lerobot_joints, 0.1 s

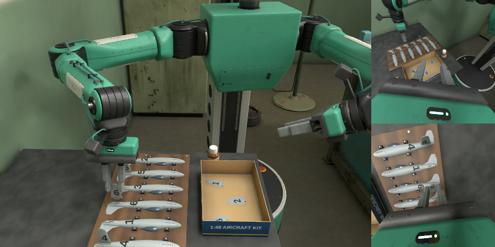R joints 87 70 -84 96 82 -86 -144, 605 -486 75, 16 -6 -99, -17 -98 3, 20. L joints 87 10 -74 56 -42 89 -92, 637 -87 217, -52 -69 -50, -70 68 -22, 39. Torso joints 491. Camera 1199 -401 589, -85 12 -51, 15 99 0
{"right_j1.pos": 87.1, "right_j2.pos": 69.6, "right_j3.pos": -84.4, "right_j4.pos": 96.1, "right_j5.pos": 82.0, "right_j6.pos": -86.2, "right_j7.pos": -143.7, "right_grip.pos": 19, "left_j1.pos": 87.1, "left_j2.pos": 9.7, "left_j3.pos": -73.9, "left_j4.pos": 55.5, "left_j5.pos": -42.1, "left_j6.pos": 89.3, "left_j7.pos": -91.6, "left_grip.pos": 35, "t1.pos": 490.7}

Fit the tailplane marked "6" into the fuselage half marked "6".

{"right_j1.pos": 86.9, "right_j2.pos": 69.8, "right_j3.pos": -84.3, "right_j4.pos": 96.1, "right_j5.pos": 82.2, "right_j6.pos": -85.9, "right_j7.pos": -144.1, "right_grip.pos": 17, "left_j1.pos": 87.1, "left_j2.pos": 9.7, "left_j3.pos": -73.9, "left_j4.pos": 55.5, "left_j5.pos": -42.1, "left_j6.pos": 89.3, "left_j7.pos": -91.6, "left_grip.pos": 35, "t1.pos": 490.7}
